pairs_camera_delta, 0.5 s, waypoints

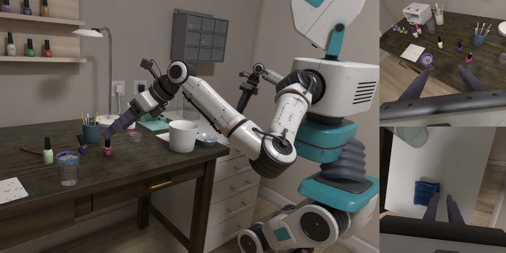R 287 -90 1579, -38 89 25, 68 8 73, 24. L -214 8 795, -75 55 36, 26 -26 93, 89. Camera 438, 10 -95 -31

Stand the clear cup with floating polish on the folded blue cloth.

R: position x=+107 y=+4 z=+13 rotation rx=-5.8 ry=-0.9 rz=+1.6 | L: position x=-69 y=+53 z=-35 rotation rx=+2.3 ry=-10.6 rz=-0.5
